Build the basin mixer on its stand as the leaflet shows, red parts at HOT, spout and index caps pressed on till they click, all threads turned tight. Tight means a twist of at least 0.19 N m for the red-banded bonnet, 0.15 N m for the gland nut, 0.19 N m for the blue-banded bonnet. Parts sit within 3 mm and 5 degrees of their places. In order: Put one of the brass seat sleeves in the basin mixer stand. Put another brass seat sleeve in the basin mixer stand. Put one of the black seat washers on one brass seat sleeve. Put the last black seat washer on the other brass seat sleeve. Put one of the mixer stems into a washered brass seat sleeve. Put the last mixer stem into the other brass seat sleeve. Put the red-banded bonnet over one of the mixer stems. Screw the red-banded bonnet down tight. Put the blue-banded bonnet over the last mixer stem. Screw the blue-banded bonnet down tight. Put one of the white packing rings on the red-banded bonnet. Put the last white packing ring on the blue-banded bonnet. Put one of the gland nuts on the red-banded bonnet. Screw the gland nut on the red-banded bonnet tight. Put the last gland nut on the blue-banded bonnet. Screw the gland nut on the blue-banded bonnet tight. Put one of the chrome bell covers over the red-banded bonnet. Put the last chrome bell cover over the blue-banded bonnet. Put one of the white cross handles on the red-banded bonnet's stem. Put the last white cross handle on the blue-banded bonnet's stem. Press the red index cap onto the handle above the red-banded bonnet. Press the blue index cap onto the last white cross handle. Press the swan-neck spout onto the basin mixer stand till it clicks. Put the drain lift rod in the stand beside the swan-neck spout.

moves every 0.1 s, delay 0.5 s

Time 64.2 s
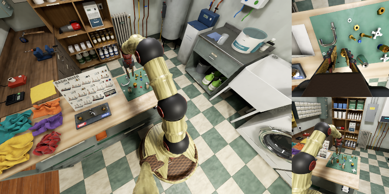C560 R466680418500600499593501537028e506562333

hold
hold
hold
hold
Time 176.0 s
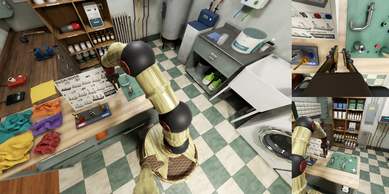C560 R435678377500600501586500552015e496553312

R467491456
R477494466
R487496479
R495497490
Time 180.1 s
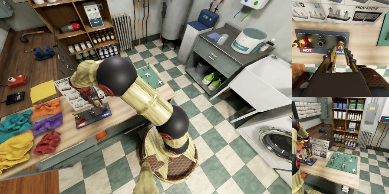C560 R405673338499600500586501552029e485551294

R537506551500491500509
R538507551500491500500
R537508551500492500500
R537509551501492500500
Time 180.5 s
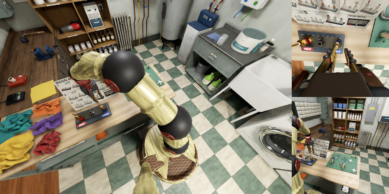C560 R410667347499600500583501555029e488549296

R537509551501491500500
R537508551501491500500
R537509551501491500500
R537510552501491500500
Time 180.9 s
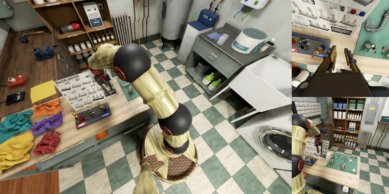C560 R425671368499600499576501565030e493551305

R537510552501491499500
R537510551502491499500
R536510551502491500500
R536509551501491500500
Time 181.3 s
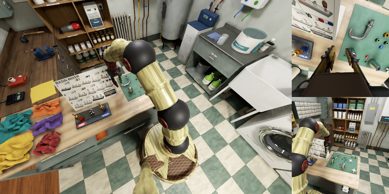C560 R441676391499600499566502575038e497555317

R536509551501491500500
R535509548501492500500
R532509543501493500500
R523506532501495500500
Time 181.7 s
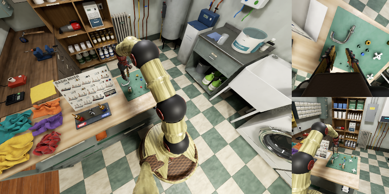C560 R457681413500600499555501583038e502563330

R514502519502496500500
R506499508
hold
hold
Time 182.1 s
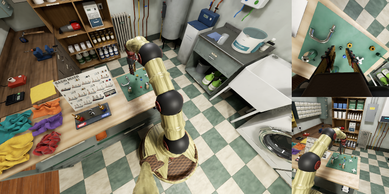C560 R472685435499600498544502590038e507573343

hold
R501507499
R501517499
R501528499
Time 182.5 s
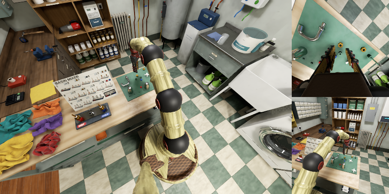C560 R477687442499600500540501592038e510579349

R501533499500500500500
R501532498
R501526499
R501516499
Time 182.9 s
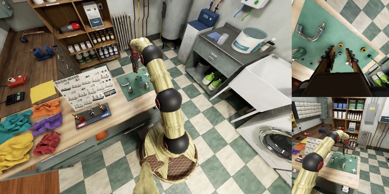C560 R477689442500600500540500592038e509580350

R501509499
R501502499
hold
hold
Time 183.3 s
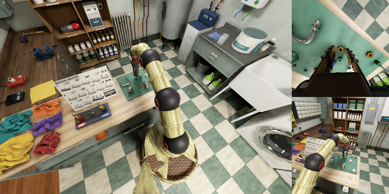C560 R477703442500600499540501592038e508587352

R501499499500500500477
hold
hold
hold
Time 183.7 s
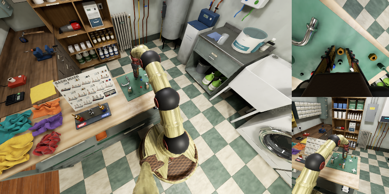C560 R477708442500600500540500592038e508590354

hold
hold
R501498499
hold
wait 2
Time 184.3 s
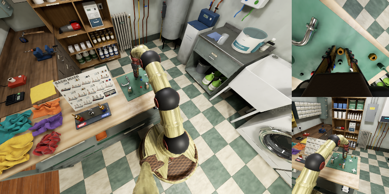C560 R477708442500600500540500592031e508590354

hold
hold
R499488495500498500500
R497478489500493500500
